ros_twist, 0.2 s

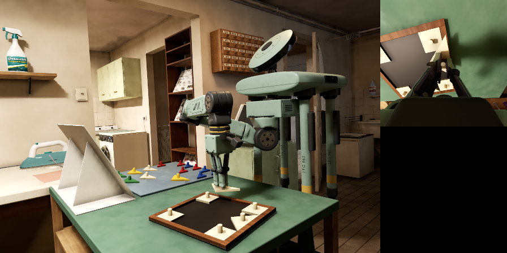R 665 187 70, -1 -1 -100, -100 1 1, 9. Base. Camera 1194 773 294, -58 -81 -6, -81 58 -5

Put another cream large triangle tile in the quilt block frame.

twist: {linear: {x: 0.007, y: 0.134, z: -0.023}, angular: {x: 0.01, y: 0.02, z: 0.09}}
gripper: {position: 0.000}
cmd_vel: {linear: {x: 0.000, y: 0.000}, angular: {z: 0.00}}
